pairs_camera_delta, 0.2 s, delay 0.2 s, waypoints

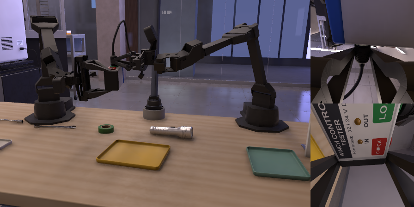R -153 -73 927, 93 12 -36, -2 -93 -35, 65. L -133 -146 966, -98 -6 16, -17 31 -93, 23. Camera 395, 1 -97 -25

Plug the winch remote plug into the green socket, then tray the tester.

R: position x=+0 y=+1 z=+0 rotation rx=-0.2 ry=-0.1 rz=+0.1 grip=-6 | L: position x=+6 y=+5 z=+3 rotation rx=-1.4 ry=+0.7 rz=+6.0 grip=-9
